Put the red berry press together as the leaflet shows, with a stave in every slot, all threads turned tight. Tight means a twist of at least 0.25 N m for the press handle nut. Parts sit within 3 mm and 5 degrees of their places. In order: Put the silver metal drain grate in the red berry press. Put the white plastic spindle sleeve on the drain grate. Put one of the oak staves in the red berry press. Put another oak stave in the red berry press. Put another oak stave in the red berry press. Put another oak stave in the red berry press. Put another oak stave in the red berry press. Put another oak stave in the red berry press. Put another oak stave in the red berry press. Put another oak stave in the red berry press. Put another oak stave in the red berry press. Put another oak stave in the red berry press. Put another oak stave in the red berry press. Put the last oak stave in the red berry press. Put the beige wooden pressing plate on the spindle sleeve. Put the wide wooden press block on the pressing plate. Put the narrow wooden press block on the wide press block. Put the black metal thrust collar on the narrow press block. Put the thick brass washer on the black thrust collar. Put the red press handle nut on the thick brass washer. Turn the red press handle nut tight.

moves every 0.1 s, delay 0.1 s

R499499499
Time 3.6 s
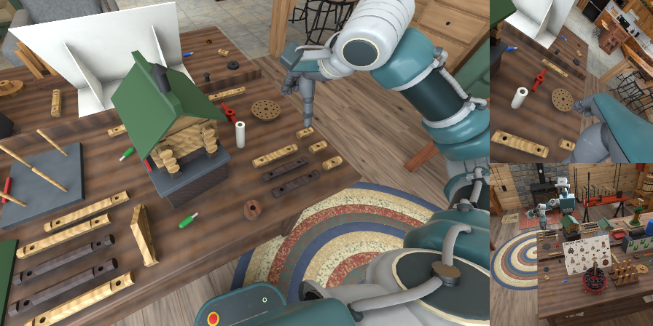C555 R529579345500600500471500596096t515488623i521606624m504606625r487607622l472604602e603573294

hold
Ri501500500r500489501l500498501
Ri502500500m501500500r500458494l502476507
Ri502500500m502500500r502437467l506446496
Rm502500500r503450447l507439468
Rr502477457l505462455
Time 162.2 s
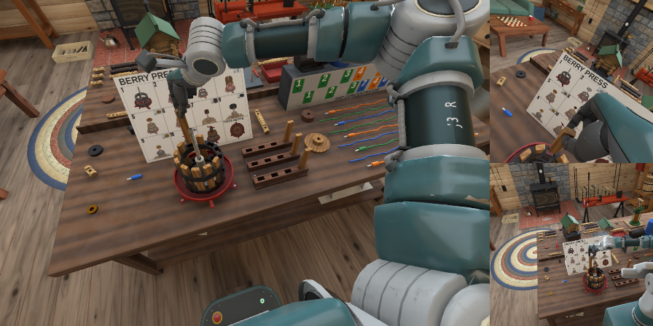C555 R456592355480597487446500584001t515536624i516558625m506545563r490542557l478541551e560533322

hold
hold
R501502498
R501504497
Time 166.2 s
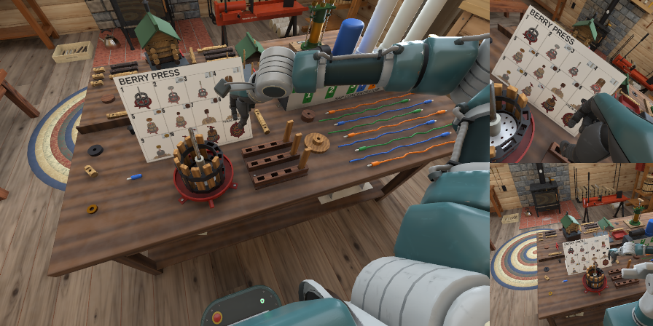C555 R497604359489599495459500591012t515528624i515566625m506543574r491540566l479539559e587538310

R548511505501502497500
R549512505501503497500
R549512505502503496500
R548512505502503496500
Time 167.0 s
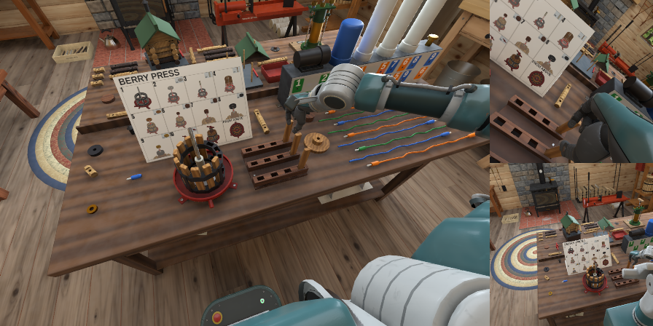C555 R538615364499600499466500594012t515528624i515566625m507543574r491540566l479539559e608547289

R512512500
R504505500
R500501499500500499500
hold
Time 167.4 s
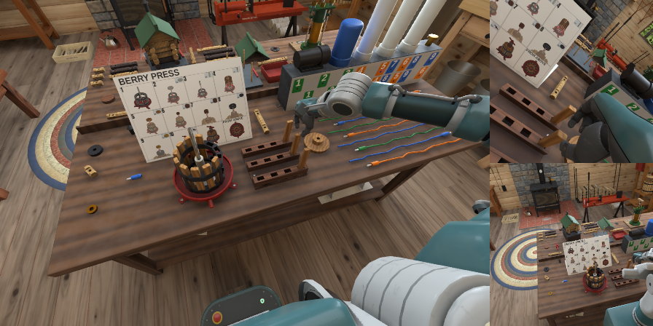C555 R543619365500600500468500595012t515528624i515566625m507543574r491540566l479539559e610550286

hold
R499499499
R499500499
R498506499
R497512499t500501500i500497500
R497515500t500504500i500495500
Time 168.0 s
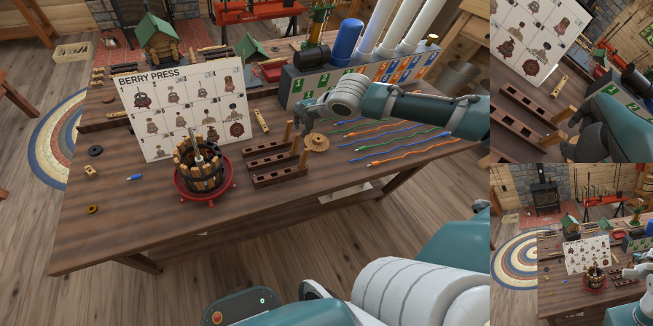C555 R543620365501600500468501595012t515528624i515566625m507543574r491540566l479539559e610550286

R499513499
R499507498i501495500
R499502498t500503500i501495500
Rt500503500i501495500
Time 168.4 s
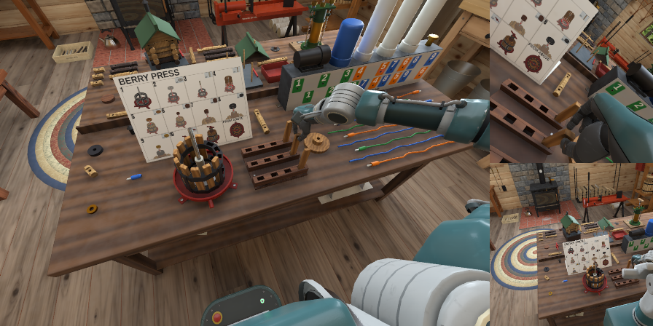C555 R543625365500600500468501595006t515532624i515561626m507543574r491540566l479539559e609550288

Rt500503500i500495500
Rt500499500i500498499
Rt501504499i501495498m500500499r500501499
Rt501509498i501492497m500500497r500500497l500500497
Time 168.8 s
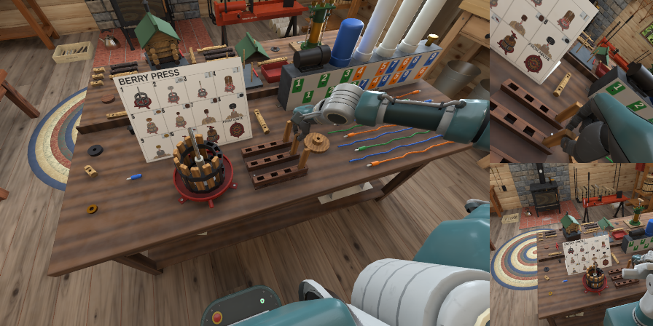C555 R543625365500600500468500595003t515533624i516557626m507543574r491540566l479539559e609551288

Rt501510497i501492497l501500497
Rt501510497i501491497m500500497r500500497
Rm500500497r500500497l501501498
R500497499m500500497l500500498
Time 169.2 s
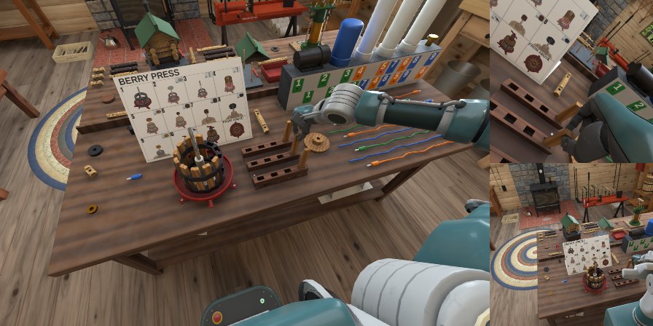C555 R543625365501600500468500595001t515534624i516556625m507543571r491540563l479539556e609551288

R500484499m500500497r499500497l500500498
R498470498m500500497r499500497l500500498
R492463495501497500500
R485465493500493500500m500500497r500501498l500501498
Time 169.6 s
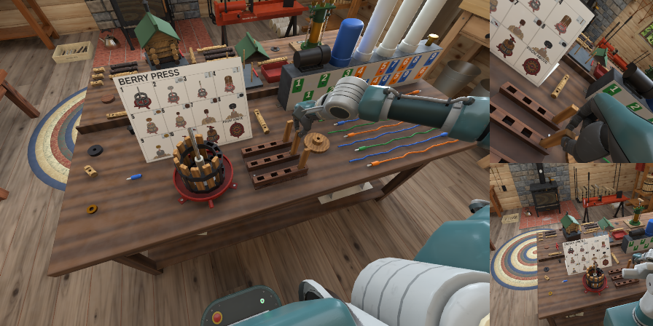C555 R543619365501600500468500595001t515534624i516557625m507544568r490540560l479540554e610550286

R475473491500487500500
R468482489500483500500m500500497r500501498
R465486487500481500500
R465486486500481500500m500501498r500501499l500501499e491490512
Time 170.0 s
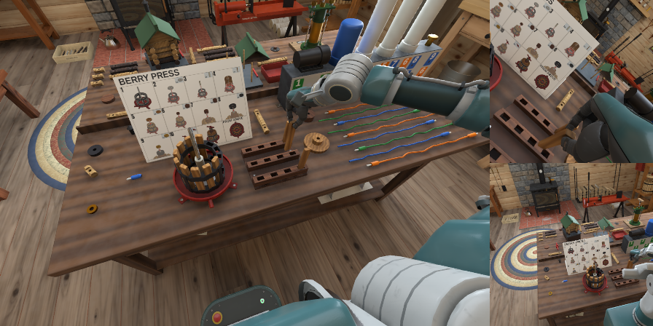C555 R534608362501600500452500588001t515534624i516557625m507544565r490541558l479541552e609548288

R465486485500480500500
R465486486500480500500
R465487486500481501500r500502499
R465487487499481501500
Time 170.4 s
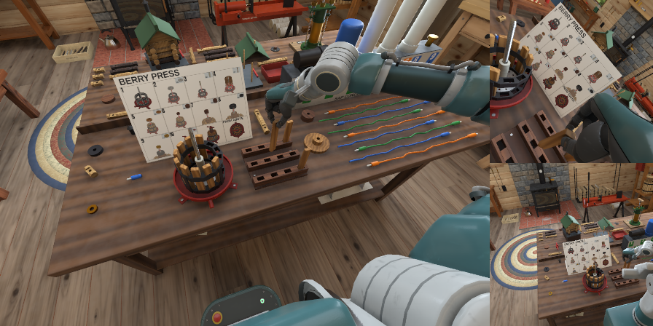C555 R519603356501600501429500571002t515534624i516557625m507545563r490541557l478541551e605544293

R465486486499481500500
R465486486500481500500e482489517
R465486486500481500500e481489517
R465486487500481500500e479491518
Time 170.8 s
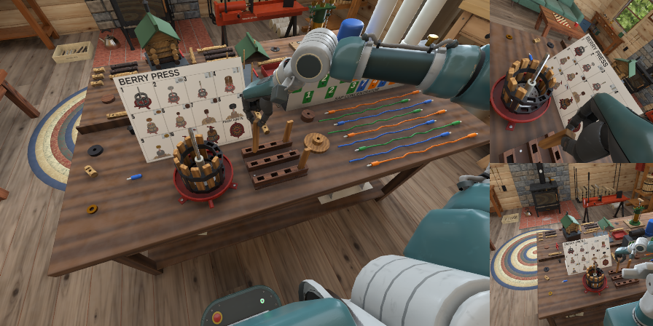C555 R505597351501600500413501549002t515534624i516557625m507545563r490543556l478542551e598540301

R465487486500480500500e479495518
R465487486500480501500e476494518
R465486486500481501500e474495518
R467488487500482500500
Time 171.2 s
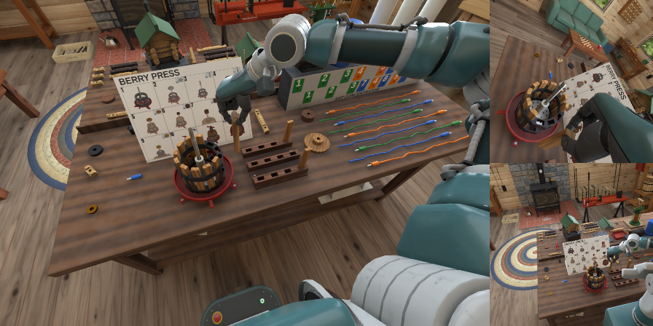C555 R491592346501600500402501522002t515534624i516557625m507545563r490543556l478542551e589536308

R474499489500484500500
R482508492500487500500
R492508496500493500500
R497503498
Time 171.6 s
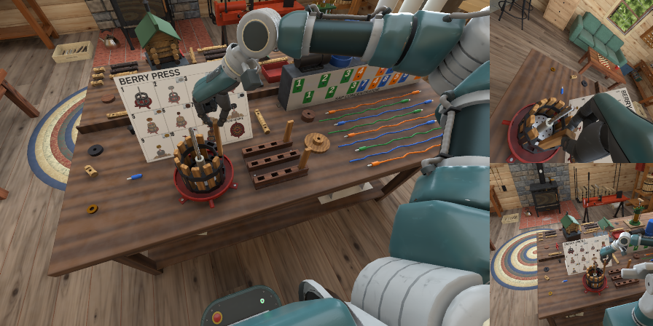C555 R480591342501600500400501498002t515534624i516557625m507545563r490543556l478542551e580536315

hold
hold
R500502498500500500500
R500504497
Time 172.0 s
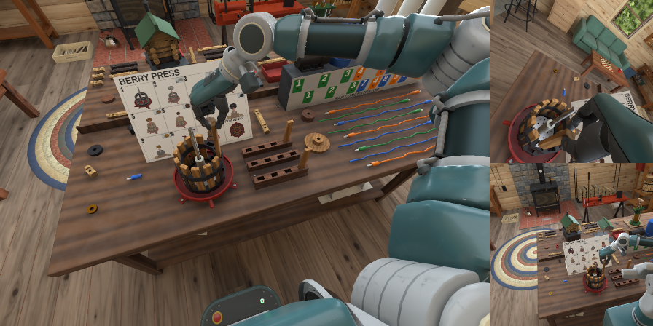C555 R479592342501600500400501496002t515534624i516557625m507545563r490543556l478542551e579537315

R500506498
R500506498
R499506499
R499505498
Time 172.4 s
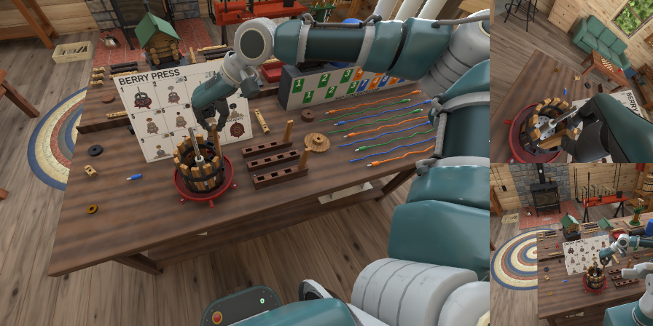C555 R479594341501600500400501496002t515534624i516557625m507545563r490543556l478542551e579538315

R499503498
hold
hold
R501513499500500501500
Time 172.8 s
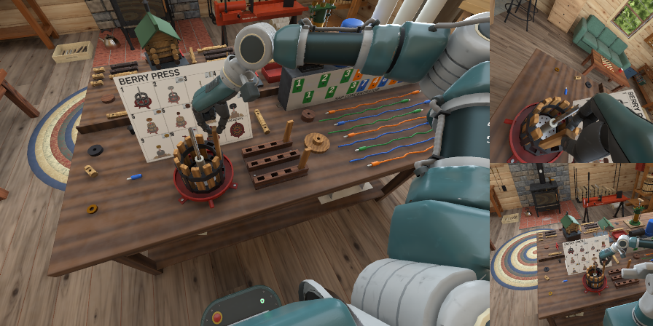C555 R479596341500600500400500496002t515534624i516557625m507545563r490543556l478542551e579539316

R501528499e503513501
R501537499500499501500e501514502
R500536499e498512503
R499530498e500513502
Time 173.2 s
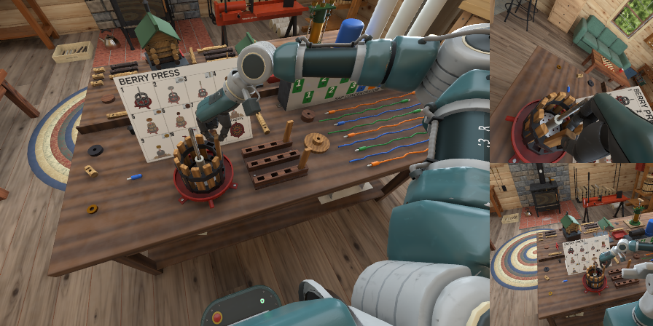C555 R480605341499600500400499496002t515534624i516557625m507545563r490543556l478542551e579543316

R499521498t500507498i501493498e499512502
R499515498t500502499i500498499e500508501
R500512499t500499500i500501500
R499507499t500499500i500501500
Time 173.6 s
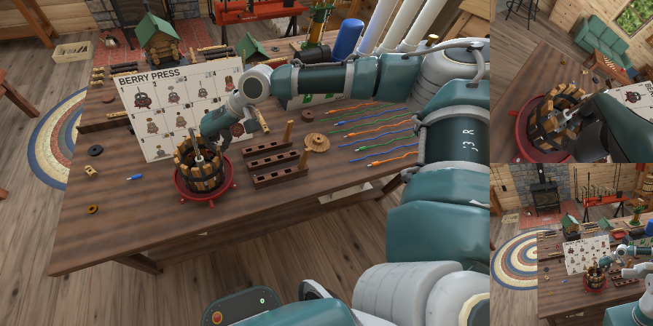C555 R480615341499600500400499495002t515534624i516557625m507545563r490543556l478542551e579547317

Rt501498500i500502500
Rt501498500i500502500
Rt500497500i499503500
Rt500499500i499504500m500500502r500499502l500499502
